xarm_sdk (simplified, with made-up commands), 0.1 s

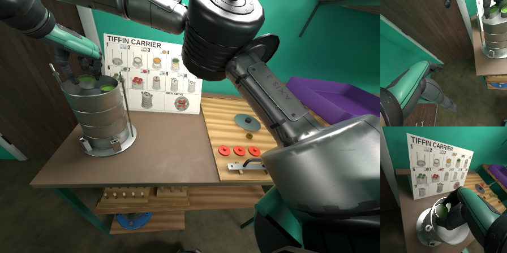R 636 -44 208, 19 6 -98, 28 -96 -1, 23, tips 15 20 125, 15 70 125, 7 45 63, -10 43 56, -22 42 51. L 458 244 246, 0 0 -100, -100 0 0, 96, tips 15 12 123, 21 -106 124, 4 -106 125, -13 -107 122, -28 -104 102. Base. Head -35 29. Camera 185 -52 393, 57 -50 -66, -56 -82 15
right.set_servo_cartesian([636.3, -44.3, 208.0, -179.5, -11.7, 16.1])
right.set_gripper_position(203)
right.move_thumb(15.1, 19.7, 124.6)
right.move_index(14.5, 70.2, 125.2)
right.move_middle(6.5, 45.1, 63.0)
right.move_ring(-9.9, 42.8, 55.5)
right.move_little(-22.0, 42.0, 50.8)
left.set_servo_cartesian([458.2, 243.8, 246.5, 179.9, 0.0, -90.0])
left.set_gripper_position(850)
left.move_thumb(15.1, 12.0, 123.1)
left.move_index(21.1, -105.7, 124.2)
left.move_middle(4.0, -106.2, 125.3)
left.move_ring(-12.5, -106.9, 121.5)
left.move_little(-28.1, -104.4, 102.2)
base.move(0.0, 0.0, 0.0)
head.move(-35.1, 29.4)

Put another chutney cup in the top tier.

right.set_servo_cartesian([636.7, -44.9, 190.5, -179.4, -11.7, 16.1])
right.set_gripper_position(70)
right.move_thumb(15.4, 32.6, 122.5)
right.move_index(16.2, 58.6, 122.6)
right.move_middle(6.5, 44.4, 62.6)
right.move_ring(-10.0, 43.0, 55.2)
right.move_little(-21.3, 41.2, 51.5)
left.set_servo_cartesian([458.3, 243.7, 246.6, 180.0, 0.0, -90.0])
base.move(-0.1, 0.0, 0.0)
head.move(-35.0, 29.4)
